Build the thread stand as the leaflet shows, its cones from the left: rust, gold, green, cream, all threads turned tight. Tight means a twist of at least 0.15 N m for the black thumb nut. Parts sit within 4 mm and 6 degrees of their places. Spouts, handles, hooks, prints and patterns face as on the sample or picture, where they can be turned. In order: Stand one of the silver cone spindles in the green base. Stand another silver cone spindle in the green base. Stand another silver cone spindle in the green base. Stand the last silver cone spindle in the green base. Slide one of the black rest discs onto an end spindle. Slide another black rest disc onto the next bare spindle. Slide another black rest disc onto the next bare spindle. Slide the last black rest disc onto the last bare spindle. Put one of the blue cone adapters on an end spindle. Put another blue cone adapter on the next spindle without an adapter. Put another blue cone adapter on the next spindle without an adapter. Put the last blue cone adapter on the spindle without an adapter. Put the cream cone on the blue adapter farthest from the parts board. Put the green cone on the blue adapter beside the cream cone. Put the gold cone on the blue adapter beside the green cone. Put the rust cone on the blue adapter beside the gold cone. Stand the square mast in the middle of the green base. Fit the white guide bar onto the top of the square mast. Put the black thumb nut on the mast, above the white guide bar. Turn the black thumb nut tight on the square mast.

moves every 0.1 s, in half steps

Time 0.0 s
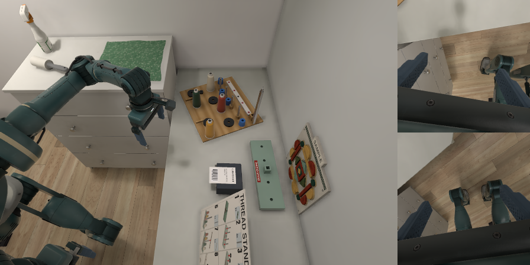C555 R426635247499600500459500409110e379591191 L451653358500600500460500408110e395621401

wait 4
L501500498
L500500496
L500500496500502500500
L500502496
L502502497
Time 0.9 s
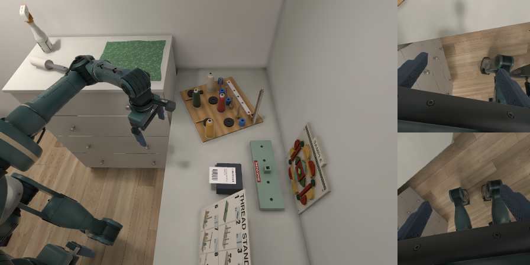C555 R426635247499600500459500409110e379591191 L451653357500600500459500409110e395621401

L502500497500502500500
Re502500501 L501500494e507504497
L501500494e506504499
L502498492500502500500e505500496
Re500500500 L501500494e507500497
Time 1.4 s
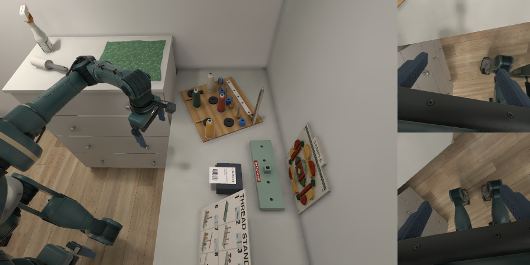C555 R426636247499600500459500409110e379591191 L452653355499600500458500409110e396621400

L503498495500502500500
L503496495
L501500494500502500500
L501498494501502498500
L502498497501502498500e503498499
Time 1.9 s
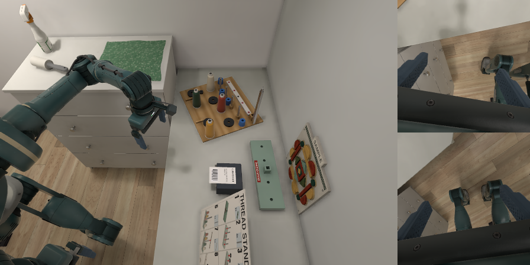C555 R426636247499600500459500409110e379591191 L452653354500600501456501410110e397619400

L502498497e503496499
L502496497500502500500e501492498
L501496498503502499500e503490499
L500498500e503494499
L502498501e501496498
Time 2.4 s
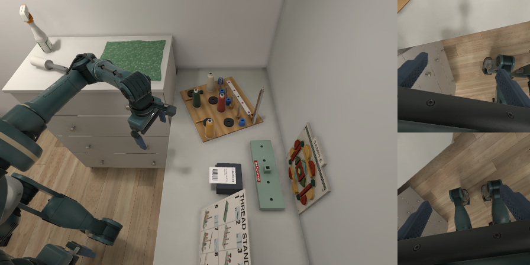C555 R426636247499600500459500409110e379591191 L453652353500600502455502411110e398618399

L502496501e503496499
L501496503501500498500e503498499
Le500502500
L500496504
L500498504502498501500
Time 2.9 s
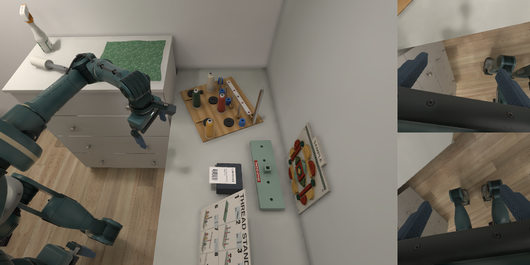C555 R426636247499600500459500409110e379591191 L453651354501600503455503411110e398618399

L500498504e500500500
L499498506e497506501
L499498506501498498500e497510501
L499500506
L499502506500498500500
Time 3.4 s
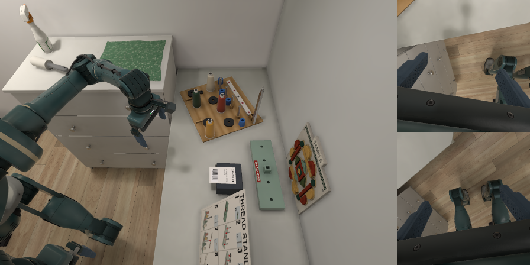C555 R426635247499600500459500409110e379591191 L453651355501600504457504410110e398619400

L499502506
Re500500500 L497502505499498502500e487476506
L497502505e490488505
L497504505499498502500e491490504
Le491494504
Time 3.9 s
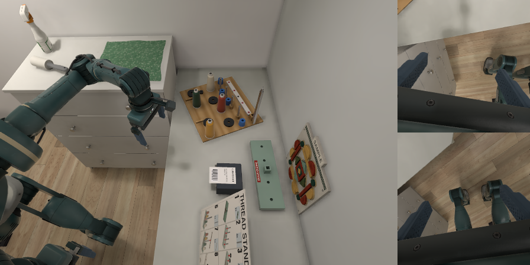C555 R426635247499600500459500409110e379591191 L452651357501600503458503409110e397619400

L497506505497498501500e491500504
L497504505e493502503
Re499500502 L498502503500498500500e492490505
L499502502500498500500e497502501
Re497498501 L499504502497498501500e496496500
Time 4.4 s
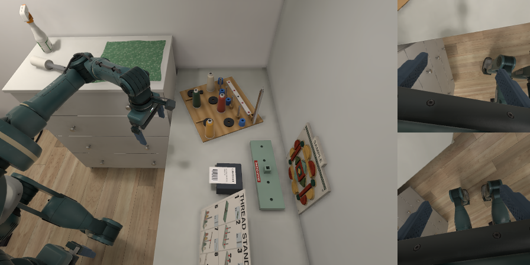C555 R426635247500600500459500409110e379591190 L452652358500600502459502409110e395618401

L499506502e497500501
L498502499e497496501
L497504501e498502499
L499502502499500502500
hold
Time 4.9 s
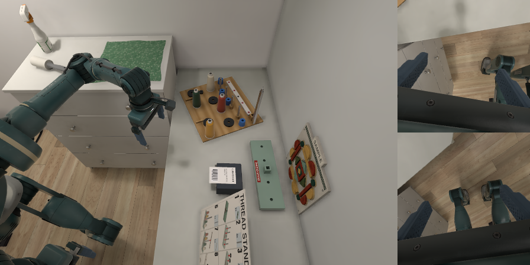C555 R426636247499600500459500409110e379591190 L451653358500600501460501408110e394619401

L498502499
hold
hold
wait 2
B501502500
B503506500
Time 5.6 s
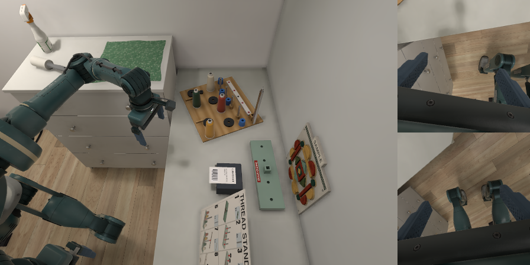C555 R426635247499600500459500409110e379591191 L451653358499600501460500408110e394619401

B505511500
L502502501 B506516500
B508520500
B509523500
B511527499
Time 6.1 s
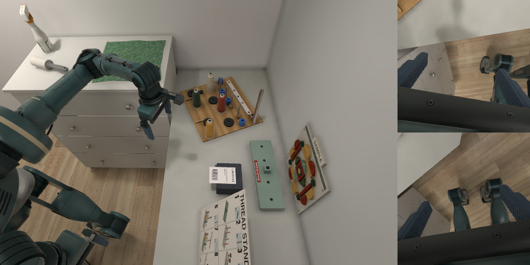C555 R432635254499600500459500409110e386591197 L458653364499600501460500408110e401619408

B512530499
B513533500
B514535500
B515536500
B516538499
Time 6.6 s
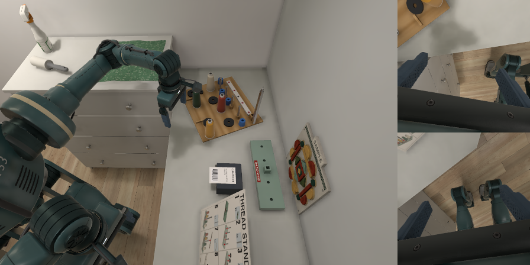C555 R446635267499600500459500409110e399591210 L472653377499600501460500409110e415619421

B516539499
B516539499
B516539500
B516538500
B515537500
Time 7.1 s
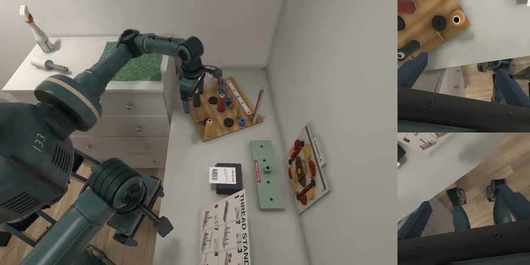C555 R462635282499600500459500409110e415591225 L488653392499600501459500409110e431619436

B514536500
B514534499
B513531499
B511528500
B510524500
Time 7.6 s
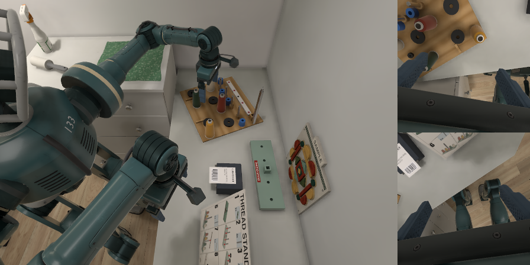C555 R476636295499600500459500409110e428591238 L502653405499600501459500409110e445619449

B509521500
B507517500
B505513500
B503508500
B502504500
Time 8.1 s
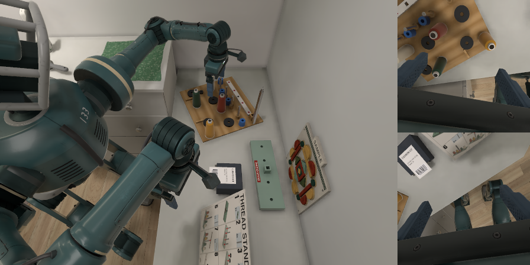C555 R482635301499600500459500409110e435591244 L508653411499600501459500409110e451619455

hold
hold
hold
R500494500e500494500 L500494500e500494500
R500478500e500478500 L500478500e500478500
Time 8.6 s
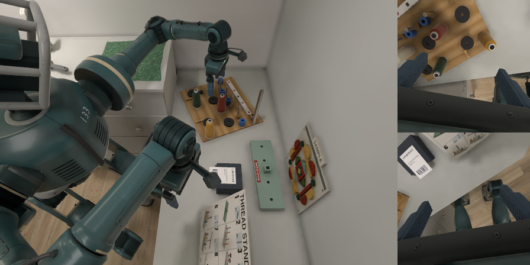C555 R482635301499600500458500409110e435590244 L508652411499600501459500409110e452618455

R500460500e500462500 L500460500e500462500
R500452500e500454500 L500452500e500454500
R500456500e500456500 L500456500e500454500
R500468500e500464500 L500468500e500462500
R500484500 L500484500e499480502
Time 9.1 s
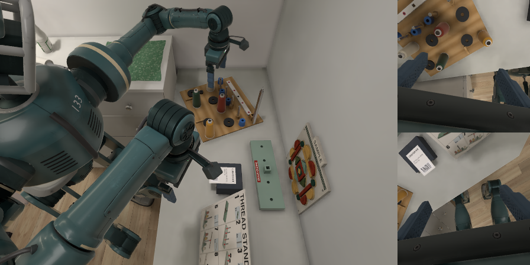C555 R482624301499600500459500409110e435580244 L508642411499600501459500409110e452608455

hold
R500500500
hold
hold
R490500485 L508496507500498500500
R481500470 L517498518498494499500
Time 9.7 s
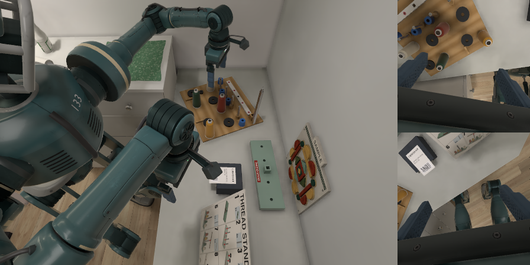C555 R482624300499600500459500409110e435579243 L509641412499600501460500408110e452607455

R475498457 L527516528498490496500
R472498453 L535538535499484495460
R471498452e485502475 L539560540498476492460e490518505
R469500451e465502458 L541572541499472490460e487524502
R469500451 L542576539497470489460e487526502
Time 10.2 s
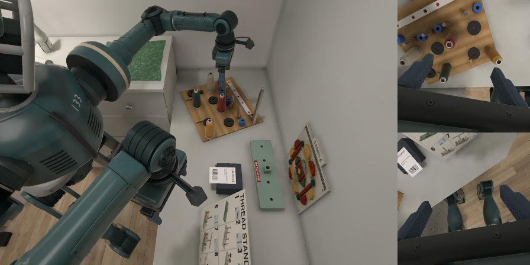C555 R474624288499600500459500409110e427580232 L518652421505600499476501403088e450610456

R469498451 L538578537497468489460e493524500
R471498452 L538578534498468487460e496520500
R471498452 L535582535500468488460e498514499
R475498457 L531578533501472491467
R479500466 L526570527500478493500
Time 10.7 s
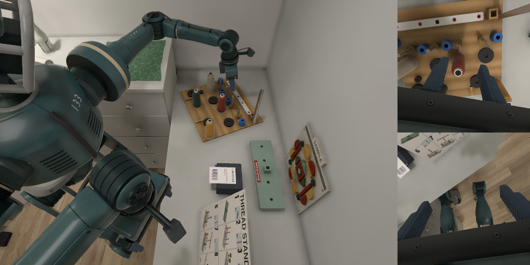C555 R466623276500600500458500409110e417581222 L527673430514599501503501400043e449614456

R486500480 L517558518500486496500
R495500492 L511542509500492496500
L505520503
hold
L500500500
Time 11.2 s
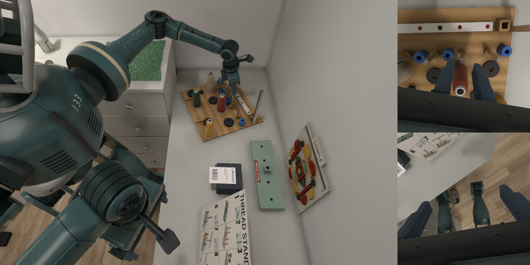C555 R465623273499600500459500409110e415582220 L529682433517599502510501401028e451613455

L500500500
hold
Le496512500
Le496520500
Le496522500
Le497526498
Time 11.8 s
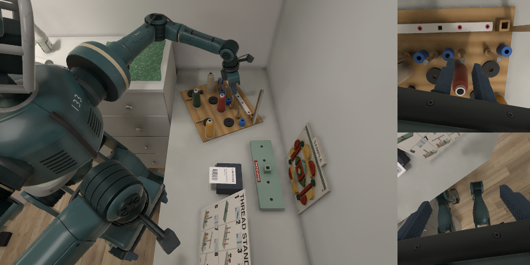C555 R465623273499600500458500409110e415582220 L530683433517599502510501401028e450616455

L499500502e495534497
Le493538496
Le492546493
Le495548490
Le497542489
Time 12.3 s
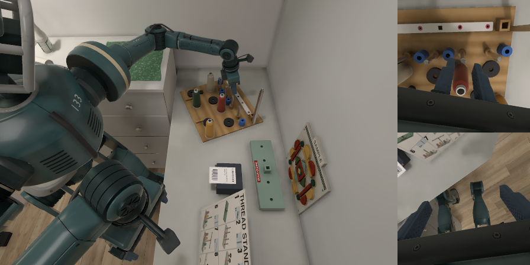C555 R465623273499600500459500409110e415582220 L529682433517599502510501401028e449626454

hold
hold
hold
L498516499
L498534499
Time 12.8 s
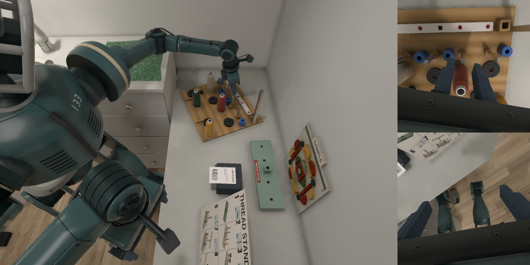C555 R465623273499600500458500409110e415582220 L529684433517599503510501401028e448629453

L500550500500498500500
L500556500
L500550500
L500538500
L500526500
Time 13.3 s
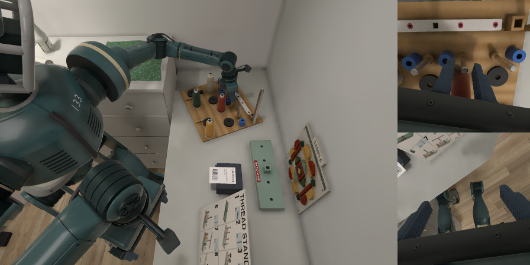C555 R465623273499600500459500409110e415582220 L529696433516599503511501401028e448634451

L500516500
L500508500
hold
hold
L500500500500500500478
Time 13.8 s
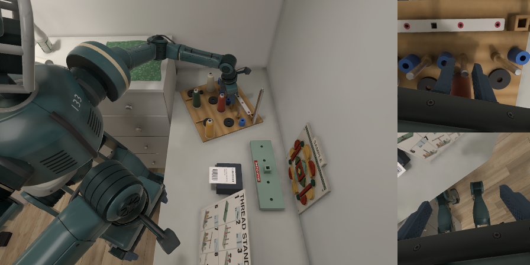C555 R465623273499600500459500409110e415582220 L529698433517599503511501401028e448635451

hold
L500502500
hold
hold
hold
L500498500500500500497
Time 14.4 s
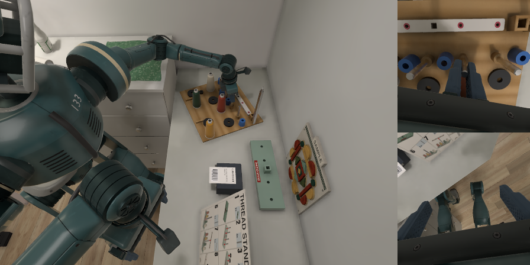C555 R465623273499600500459500409110e415582220 L529698433517599503511501401009e448635451

L500480500
L499460497
L497448489500502500500
L497446475500504500500
L496452444500506500500
